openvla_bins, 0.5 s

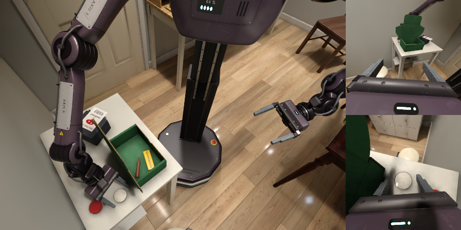R -206 306 724, 48 70 53, -50 71 -49, 71. L 336 43 686, -92 38 10, -28 -82 50, 110. Base. Camera 801, 3 -56 -83

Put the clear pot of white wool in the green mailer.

129 130 131 128 128 128 165 128 128 128 128 128 128 255 128 128 128
